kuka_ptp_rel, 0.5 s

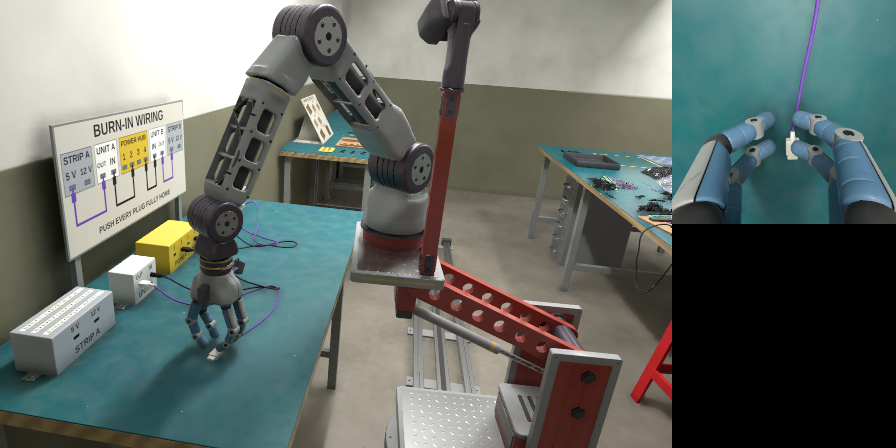R joints -49 44 110 0 27 -116, 626 398 21, 0 0 -100, -97 25 0, 19, tips 18 -17 147, 18 18 147, -18 15 144, -18 -18 147. Torso joints 410. Base. Camera 363 1203 570, 5 -94 -34, -99 -8 6

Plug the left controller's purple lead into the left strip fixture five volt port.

GRIP(19.1)
SET_middle({middle_x 0.0, middle_y 5.5, middle_z 3.6})
